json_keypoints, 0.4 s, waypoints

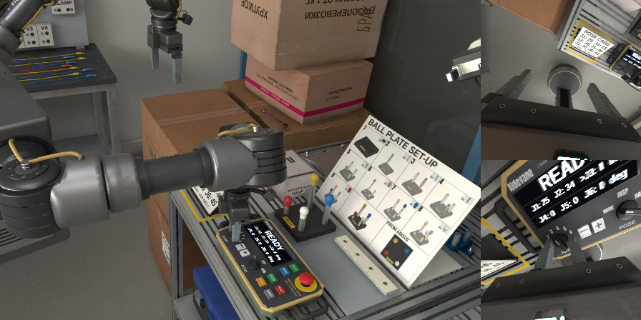R 546 -170 50, 0 0 -100, -45 -89 0, 29. L 551 189 377, 0 0 -100, 0 -100 0, 110. Base. Camera -45 -889 862, 54 65 -53, 79 -61 6
{"right": {"points": [546.3, -169.8, 170.1, 557.4, -148.1, 50.0, 535.5, -192.2, 50.1]}, "left": {"points": [551.3, 188.8, 496.5, 551.2, 123.8, 376.5, 551.2, 253.8, 376.5]}, "base": [0.0, 0.0, 0.000]}

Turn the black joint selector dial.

{"right": {"points": [546.6, -169.8, 177.8, 560.2, -143.1, 57.7, 533.4, -197.1, 57.9]}, "left": {"points": [551.3, 188.9, 496.5, 551.3, 123.9, 376.5, 551.3, 253.9, 376.5]}}
